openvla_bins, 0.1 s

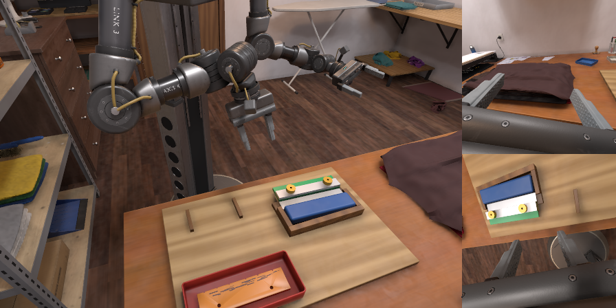R 75 -37 677, 29 80 52, -92 38 -8, 60. L 499 -251 922, 59 57 -58, -77 62 -17, 110. Base. Camera 1364, 0 -77 -64

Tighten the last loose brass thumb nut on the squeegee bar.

done
